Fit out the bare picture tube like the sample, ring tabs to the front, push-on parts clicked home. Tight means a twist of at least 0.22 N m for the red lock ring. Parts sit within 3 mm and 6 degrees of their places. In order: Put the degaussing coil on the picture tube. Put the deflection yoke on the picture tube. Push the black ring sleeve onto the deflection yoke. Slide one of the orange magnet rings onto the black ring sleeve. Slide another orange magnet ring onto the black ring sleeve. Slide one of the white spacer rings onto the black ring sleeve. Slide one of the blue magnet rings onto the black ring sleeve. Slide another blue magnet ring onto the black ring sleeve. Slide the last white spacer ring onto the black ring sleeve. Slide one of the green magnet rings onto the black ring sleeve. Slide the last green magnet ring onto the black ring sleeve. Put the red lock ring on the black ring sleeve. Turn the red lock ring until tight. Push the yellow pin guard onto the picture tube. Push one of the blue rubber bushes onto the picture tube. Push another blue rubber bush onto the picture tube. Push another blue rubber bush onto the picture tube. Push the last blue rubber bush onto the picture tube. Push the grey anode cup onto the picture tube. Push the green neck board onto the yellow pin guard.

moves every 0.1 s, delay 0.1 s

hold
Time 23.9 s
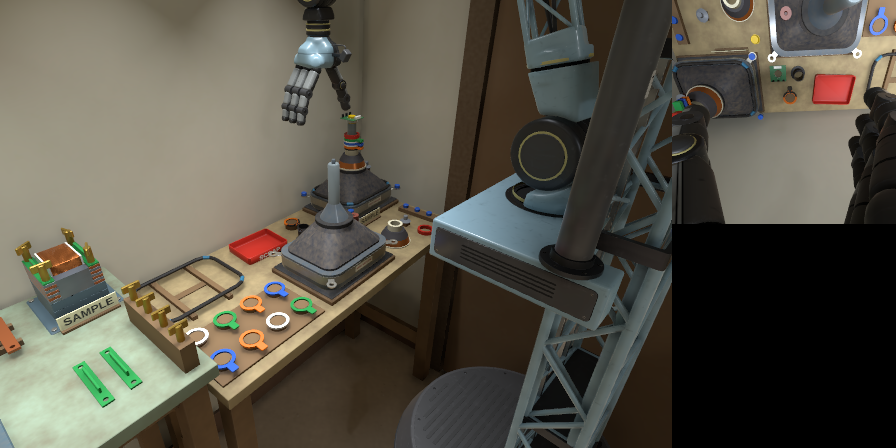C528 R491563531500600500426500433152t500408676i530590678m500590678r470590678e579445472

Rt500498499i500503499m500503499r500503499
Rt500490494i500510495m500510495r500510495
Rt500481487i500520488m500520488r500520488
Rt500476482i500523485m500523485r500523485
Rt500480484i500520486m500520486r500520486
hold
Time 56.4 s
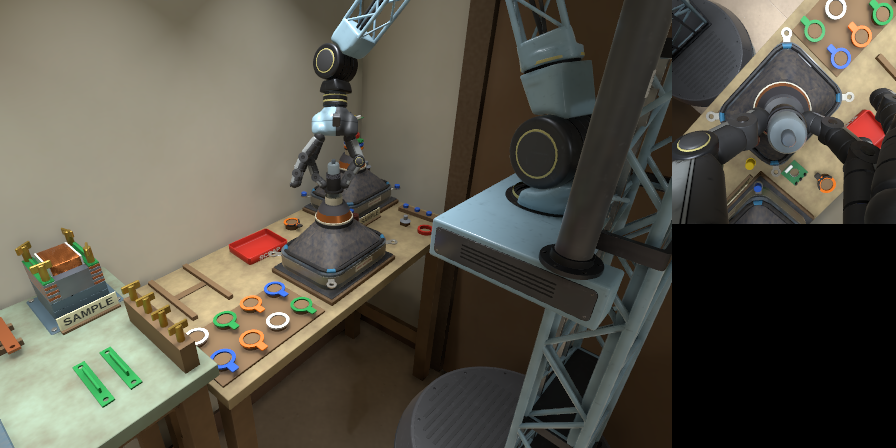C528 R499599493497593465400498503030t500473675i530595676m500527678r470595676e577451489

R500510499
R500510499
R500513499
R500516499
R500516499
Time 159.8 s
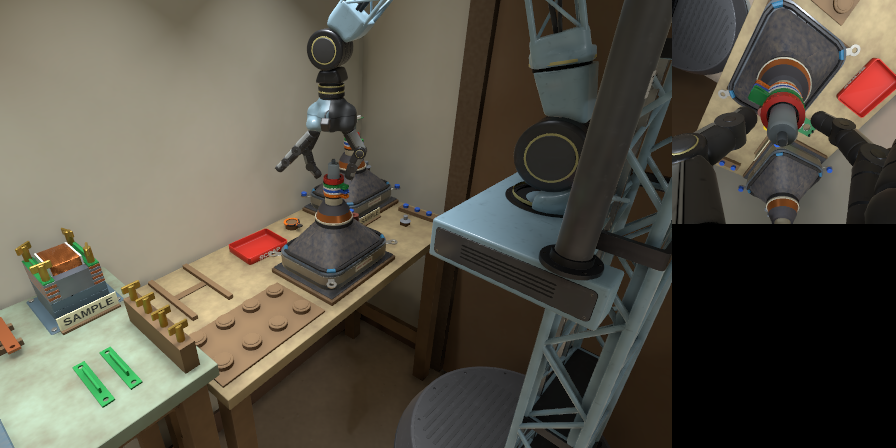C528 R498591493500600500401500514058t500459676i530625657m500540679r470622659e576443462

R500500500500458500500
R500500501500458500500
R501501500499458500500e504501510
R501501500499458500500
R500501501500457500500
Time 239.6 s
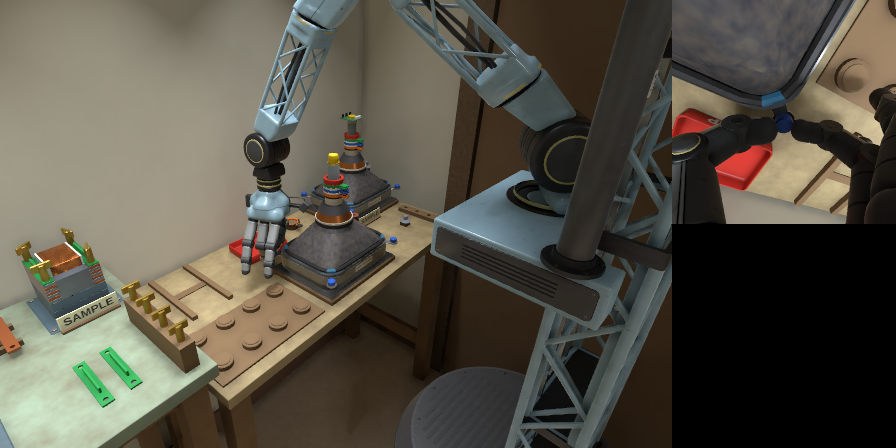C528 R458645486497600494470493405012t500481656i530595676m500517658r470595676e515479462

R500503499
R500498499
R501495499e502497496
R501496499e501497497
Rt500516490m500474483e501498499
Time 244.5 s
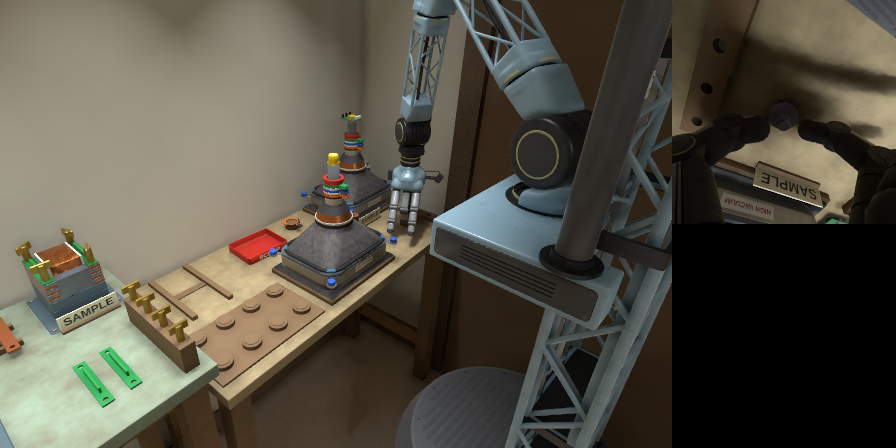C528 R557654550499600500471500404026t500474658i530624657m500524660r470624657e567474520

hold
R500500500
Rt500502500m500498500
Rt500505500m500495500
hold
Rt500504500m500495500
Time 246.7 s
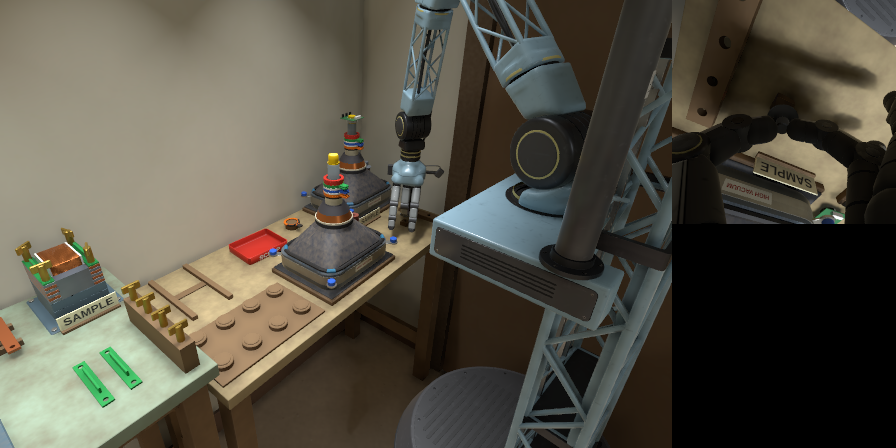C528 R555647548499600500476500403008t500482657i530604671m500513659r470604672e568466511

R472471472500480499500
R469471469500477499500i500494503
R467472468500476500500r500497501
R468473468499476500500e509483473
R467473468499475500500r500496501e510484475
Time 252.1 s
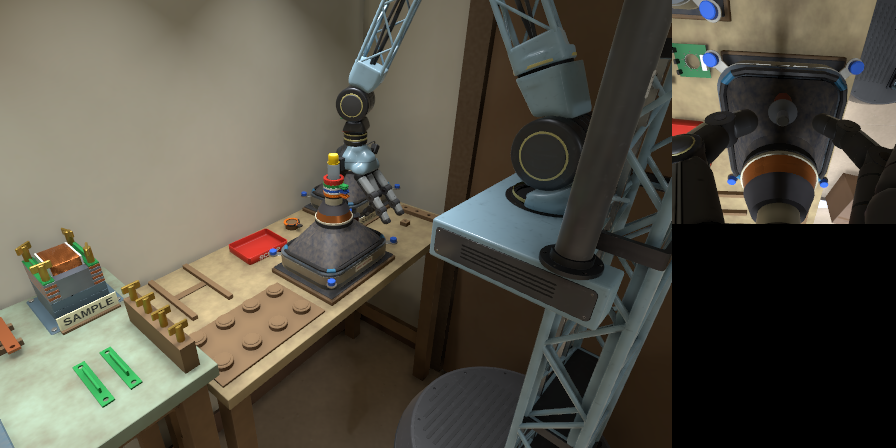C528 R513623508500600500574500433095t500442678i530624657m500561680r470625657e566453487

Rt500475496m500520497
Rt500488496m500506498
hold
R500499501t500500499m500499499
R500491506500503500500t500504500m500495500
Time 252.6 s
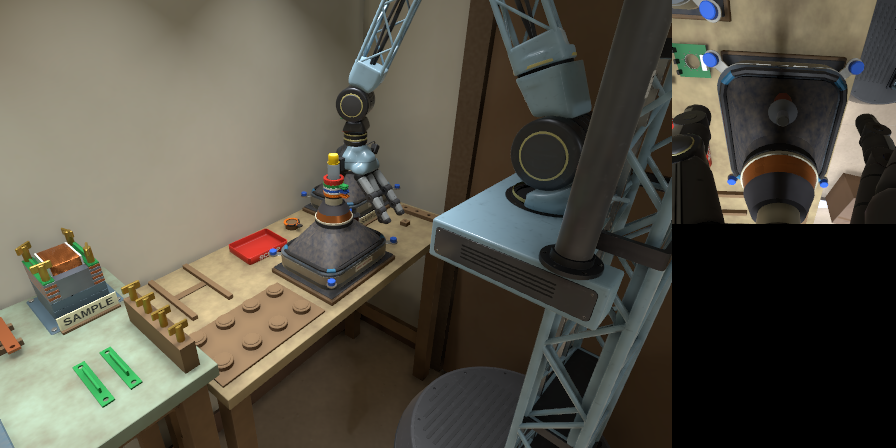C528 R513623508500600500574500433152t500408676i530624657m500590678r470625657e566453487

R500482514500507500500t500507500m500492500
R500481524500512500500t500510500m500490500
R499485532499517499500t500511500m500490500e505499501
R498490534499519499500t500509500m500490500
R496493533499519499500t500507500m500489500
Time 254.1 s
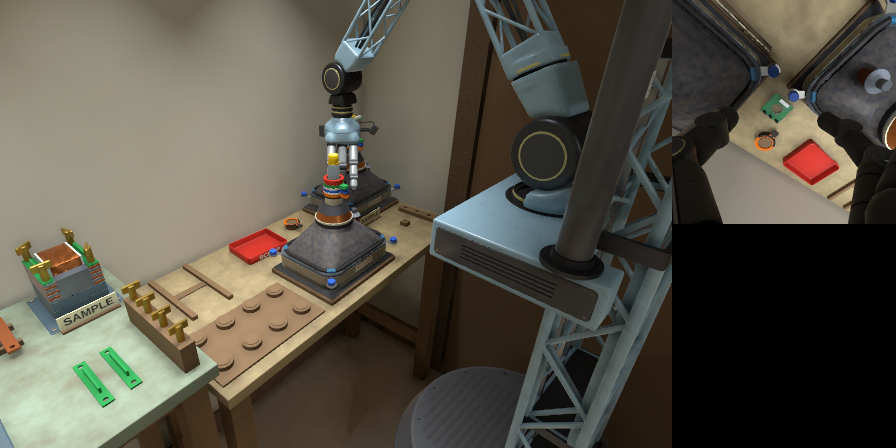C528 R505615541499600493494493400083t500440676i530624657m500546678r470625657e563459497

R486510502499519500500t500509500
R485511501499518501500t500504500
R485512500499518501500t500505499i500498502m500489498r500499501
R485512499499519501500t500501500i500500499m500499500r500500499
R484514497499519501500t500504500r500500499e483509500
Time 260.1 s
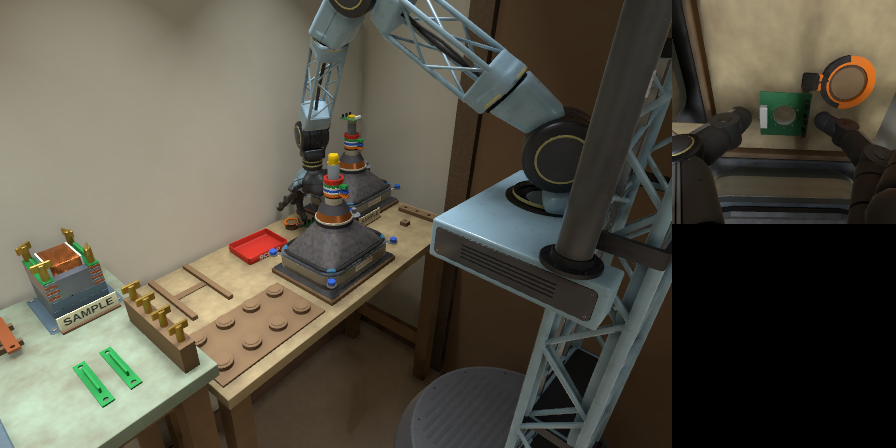C528 R483654546499600502425498566067t500453676i530625657m500543678r470625657e514490485

hold
Rt500502500m500498500
Rt500505500m500495500
Rt500509500m500491500
Rt500511500m500489500
Rt500501500m500498500
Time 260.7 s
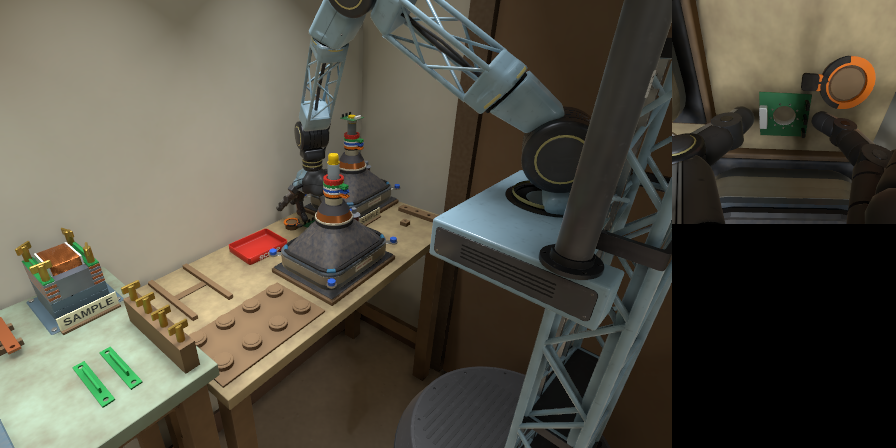C528 R483654546499600502425498566059t500457676i530625657m500539678r470625657e514490485

Rt500505499i500498502m500493498r500497502
Rt500508498i500493506m500487496r500493506
Rt500514497m500480495r500493506
Ri500492506m500483496r500492506
R500498500i500492506r500492506
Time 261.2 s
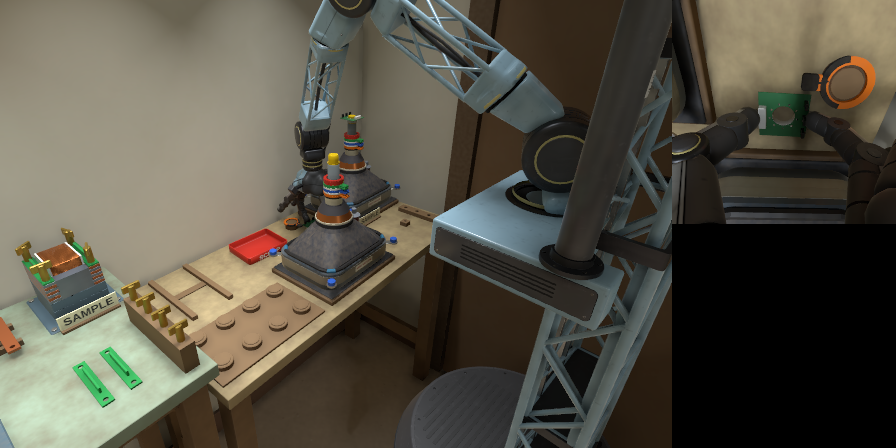C528 R483654546499600502425498566047t500462676i530620661m500532677r470620661e514490485

R500495500i500492506m500483496r500492506
R500489500i500492505r500492505
R501483499i500492505r500492505
R501473497i500492505r500492505
R502463494i500492505r500492505
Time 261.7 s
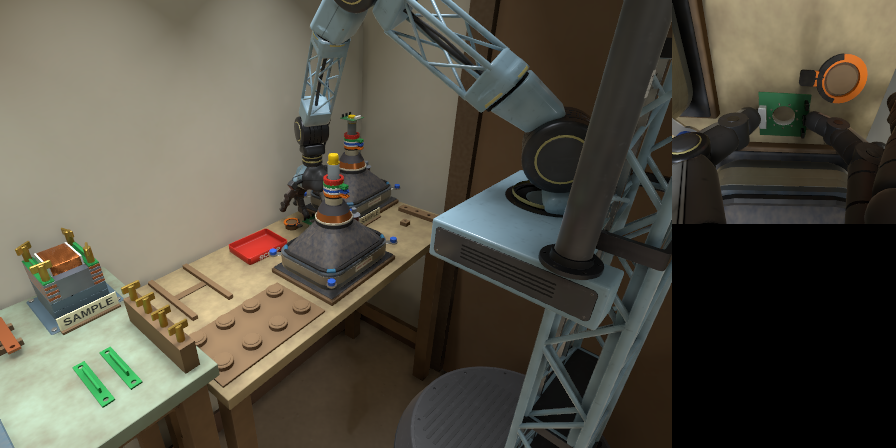C528 R483649546498600502425498566047t500463676i530608670m500533678r470608669e515487483

R504455489i500492504r500492505e516471474
R506452484e519469470
R507452480
R507453480i500496502r500499500
R508454478
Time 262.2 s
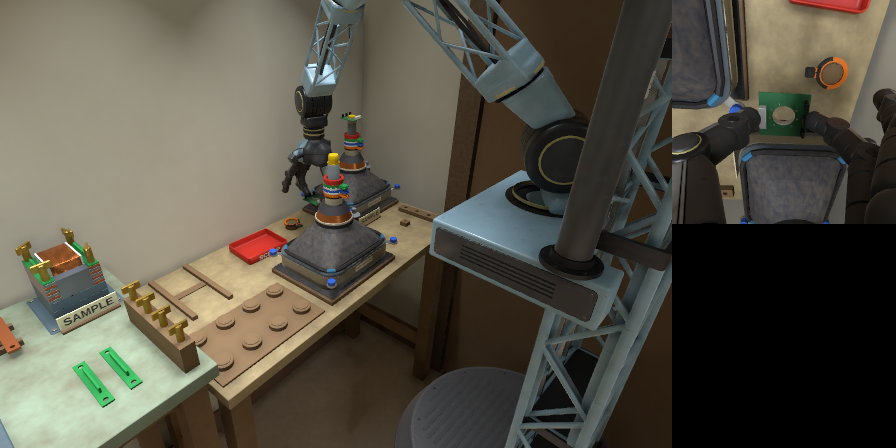C528 R486623538498600502425497566047t500463676i530598675m500533678r470598675e528468467

R509454477
R509454477r500498501
R510454477e533475473
R510454477e535476474
R510455476
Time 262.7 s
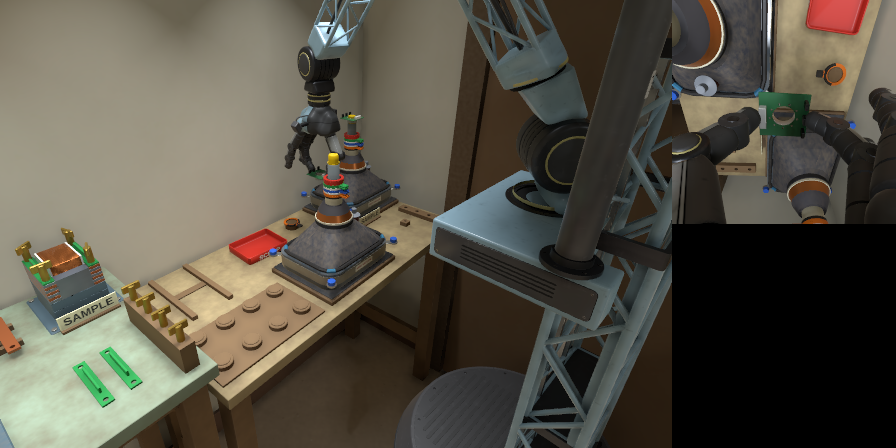C528 R490601527498600502425497566047t500463676i530595677m500533678r470597676e543455455

R509455476
R510456475500501499500
R510458471
R510461467
R509468463
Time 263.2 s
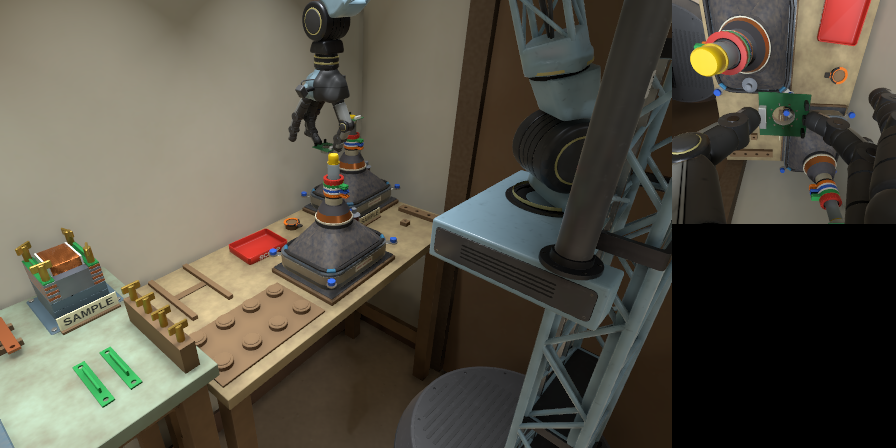C528 R495577513498600503426497567046t500463676i530595677m500533678r470596676e567444445

R508475460
R506487463
R504500470
R501510483
R500515494
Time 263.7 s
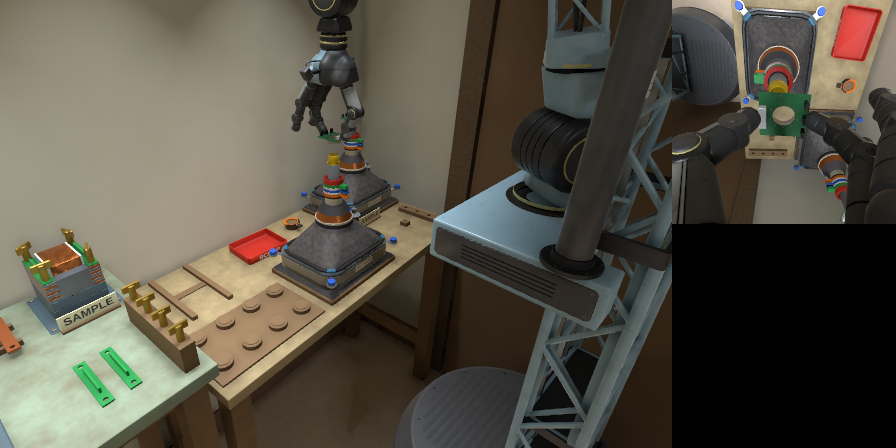C528 R499567494498600503426497567046t500463676i530595677m500533678r470596676e587439443

R500511499
hold
hold
hold
R500500500
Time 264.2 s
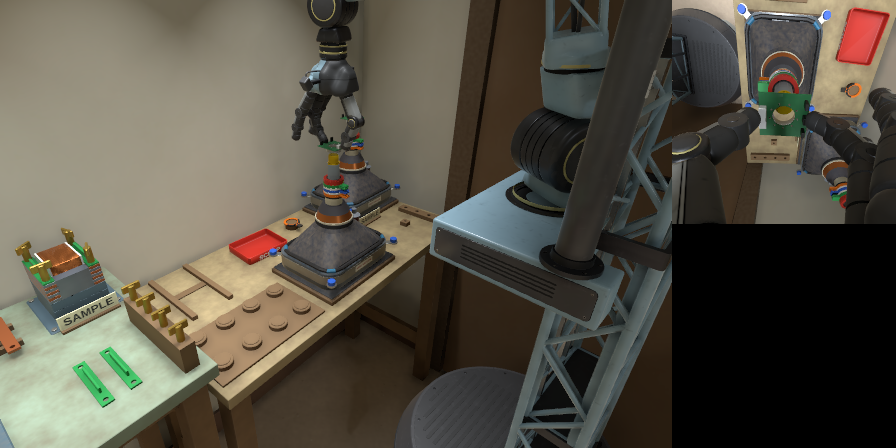C528 R499571492499600502426497567046t500463676i530595677m500533678r470596676e585439443

R500501500
R499502499
R498504499
R499507499
R500509500
R501509500
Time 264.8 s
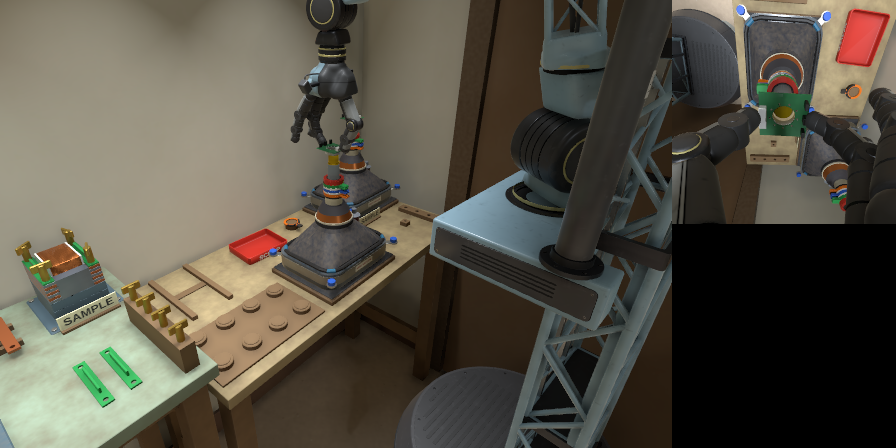C528 R498573492499600502426497567046t500463676i530595677m500533678r470596676e583439443

R501508500
R500507500
R500505500
hold
R500500500
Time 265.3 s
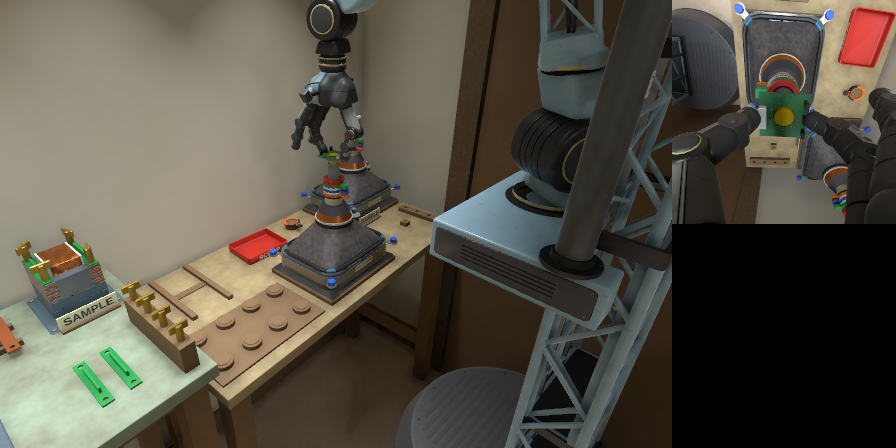C528 R498577492499600502426498567046t500463676i530595677m500533678r470596676e580440442

hold
hold
R500501500t500520494i500503498m500472490r500502499
Rt500530490m500458482
R500501500t500531489i500502499m500456480r500501499
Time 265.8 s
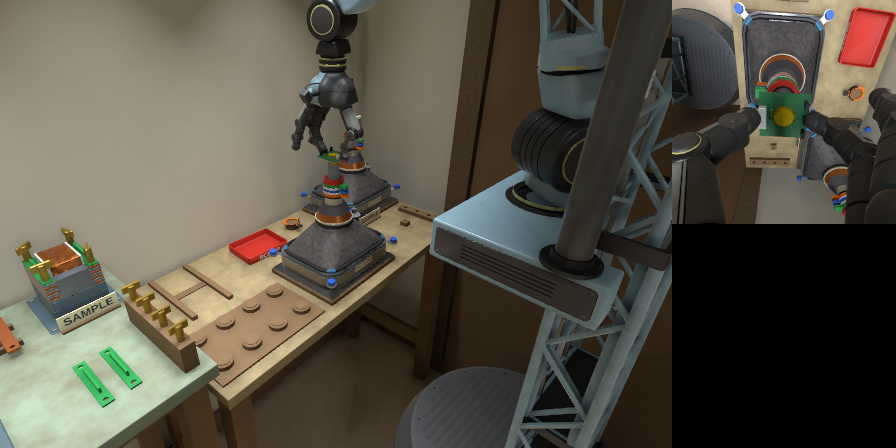C528 R498577492499600502426497567046t500463676i530595676m500532678r470596676e580440442

R500501500t500531489i500499500m500455480r500499500
R500502500i500498501
R500503500r500498501
R500506500
R500510500
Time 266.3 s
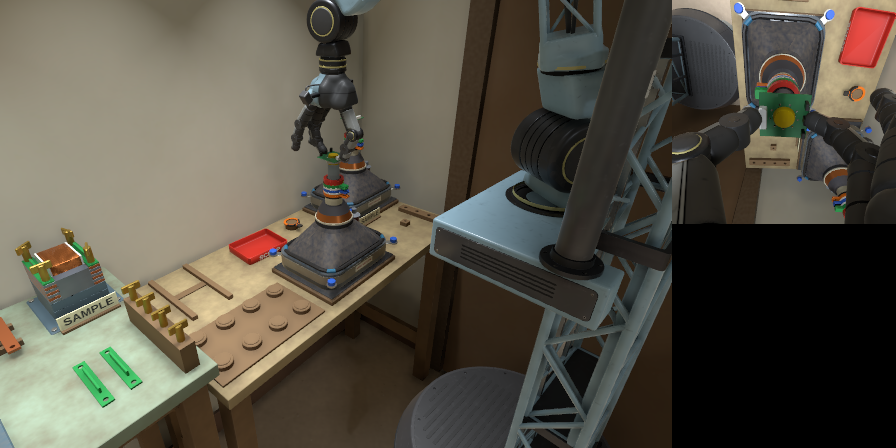C528 R498578492499600502426497567045t500464675i530595676m500532677r470596676e579440442

R500513500
R500516500
R500516500e488504495
hold
Rm500458483
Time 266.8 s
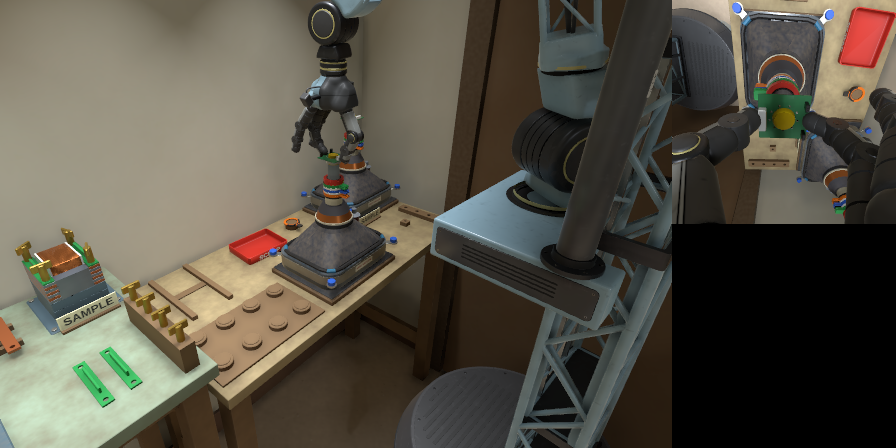C528 R498579492498600503426497567043t500464675i530595676m500530675r470595676e578440442

hold
hold
R500508499
R500502499
R499498500
R499495500
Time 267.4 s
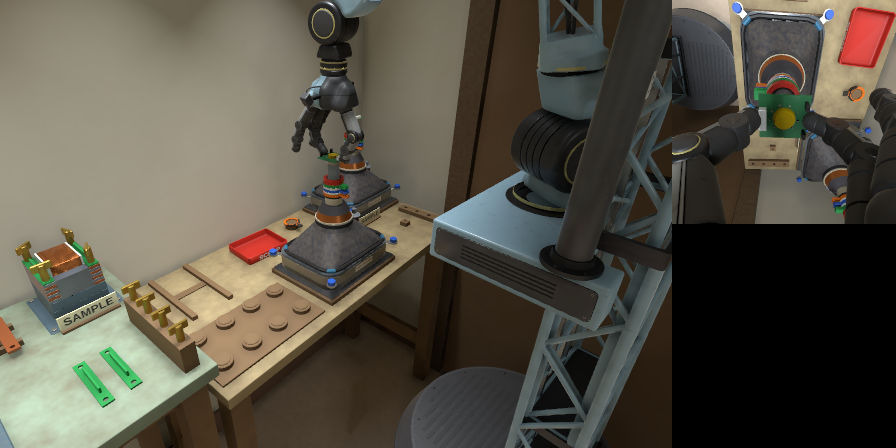C528 R498578492498600503426497567043t500464675i530595676m500530676r470595676e579441441

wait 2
Rm500456480
hold
Rt500524493m500466487
R500498499t500508498m500488497
R500500499t500499500m500500501
Rm500501500
hold
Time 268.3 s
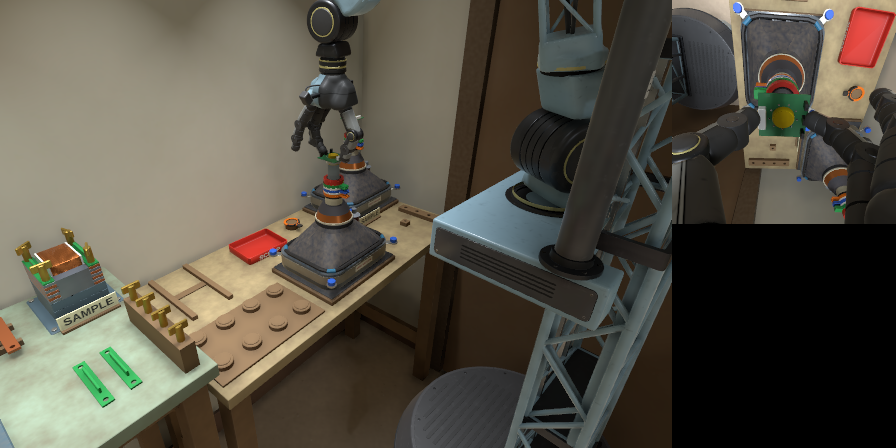C528 R498578492498600502426497567048t500461675i530595676m500533678r470595677e579440442

Rt500499500
R501499500t500497500m500501500
R501491500t500493500i500510495m500508500r500510495
R501481500t500490500i500517491m500513500r500517491
R503475498t500488500i500517490m500515499r500517490
R506473495t500487500i500516489m500513500r500516489
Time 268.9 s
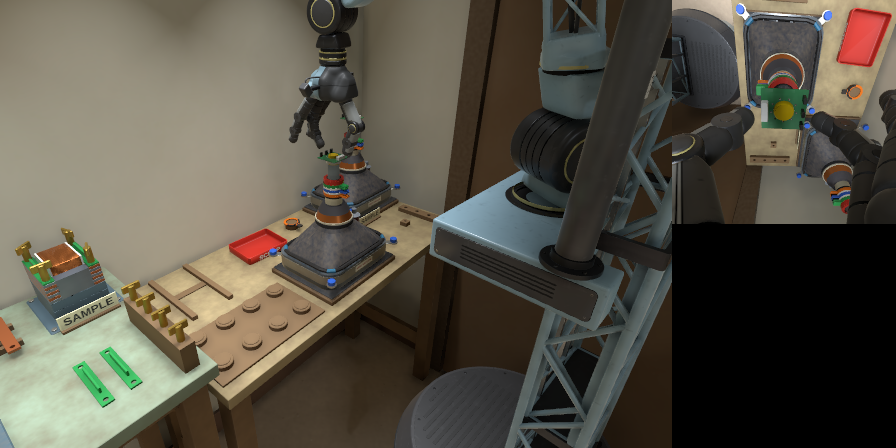C528 R498572492498600502426497567065t500454675i530607670m500543678r470606671e582440442

R512473490t500488500i500514489m500510500r500514489
R518473486t500492500i500511492r500512491
R522474484t500497500i500507494
R523477484
R519482486m500501500r500501499
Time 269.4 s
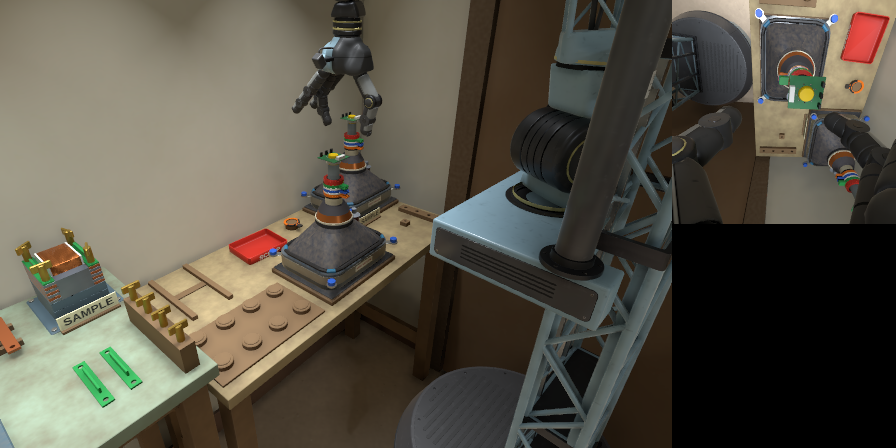C528 R507558485498600502426497567089t500442676i530624658m500555678r470624657e603438447

R513487490i500505496
R506494495i500505496
R502499498
Rr500502498
hold
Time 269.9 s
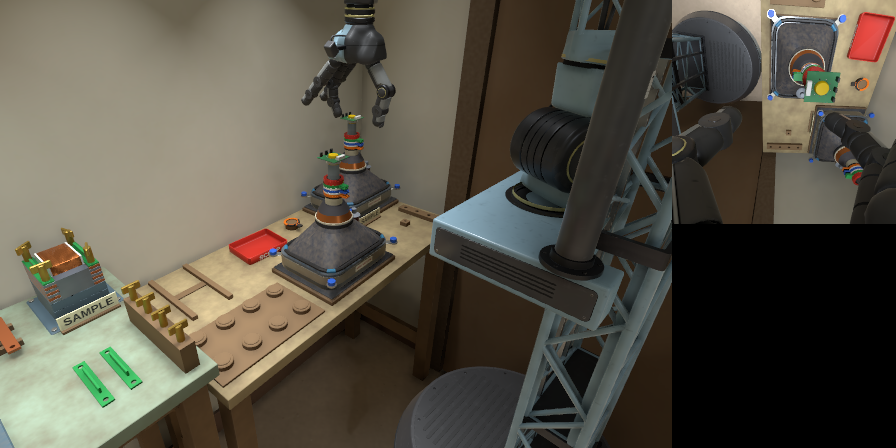C528 R512553481498600502426497567089t500442676i530624658m500555678r470623659e615438450

hold
Rr500503497
hold
hold
hold
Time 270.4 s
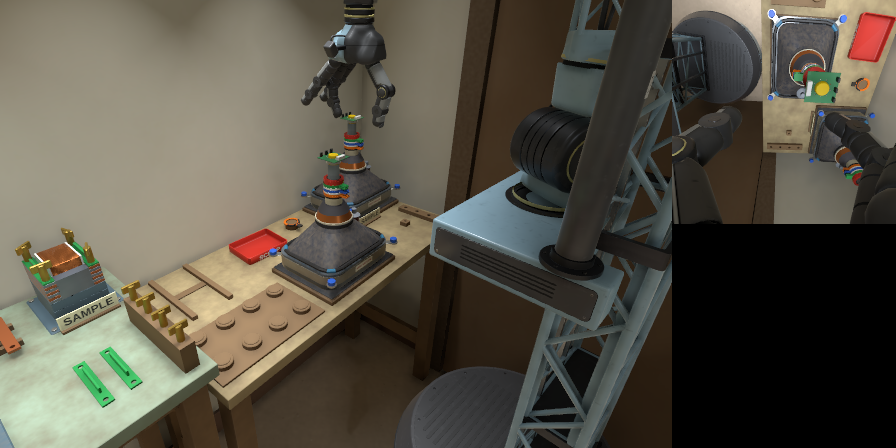C528 R512553481498600502426497567089t500442676i530625657m500555678r470623659e614438449

hold
hold
hold
hold
hold
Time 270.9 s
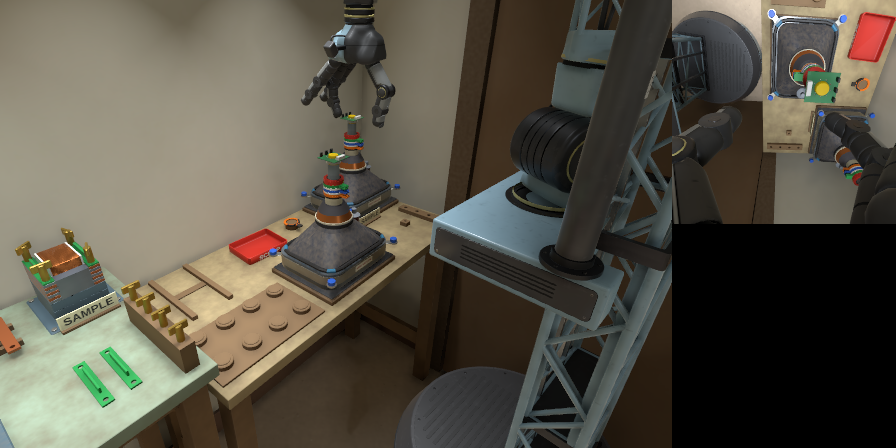C528 R512553481498600502426497567089t500442676i530625657m500555678r470622659e614438449

done
